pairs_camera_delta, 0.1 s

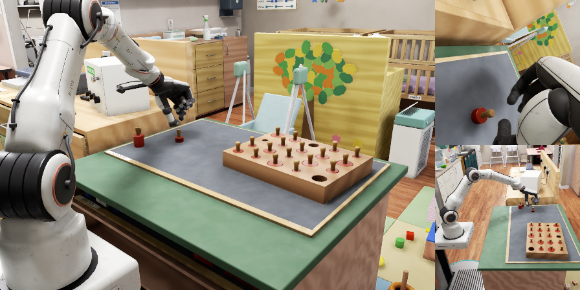R -135 -81 1396, 38 87 31, 24 -42 88, 17, tips 24 40 154, 25 94 157, 9 62 105, -14 57 94, -30 55 84. Base. Camera 494, -3 -94 -35

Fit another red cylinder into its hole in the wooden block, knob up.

position x=-3 y=+11 z=+7 rotation rx=+0.5 ry=-0.7 rz=+0.0 grip=+1 thumb thumb_x=+0 thumb_y=+0 thumb_z=+0 index index_x=+0 index_y=+0 index_z=+0 middle middle_x=+0 middle_y=+0 middle_z=+0 ring ring_x=+0 ring_y=+0 ring_z=+0 little little_x=+0 little_y=+0 little_z=+0 | base forward=+0 left=+0 turn_left=+0.0
